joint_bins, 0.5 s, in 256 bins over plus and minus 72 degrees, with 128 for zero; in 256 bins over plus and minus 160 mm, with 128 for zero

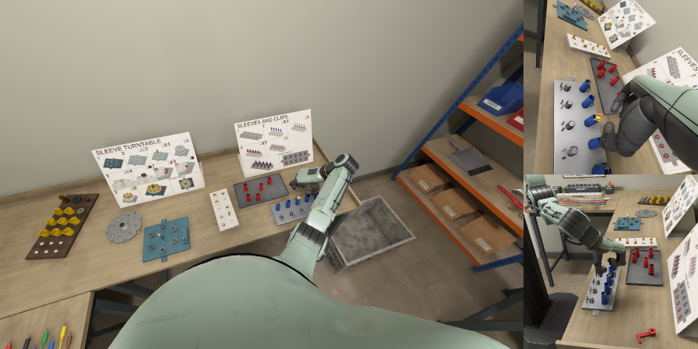R joints 50 35 64 38 -102 -94, 535 -358 96, 1 0 -100, 64 77 1, 13, tips 22 34 128, 23 79 131, 8 52 89, -13 48 79. Torso joints 761. Base. Head -17 52. Camera 102 -22 884, 59 -18 -79, -29 -96 0

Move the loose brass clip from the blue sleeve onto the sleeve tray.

126 130 121 127 125 118 27 128 128 128 128 128 128 128 128 128 128 128 128 128 128 128 128 128 128
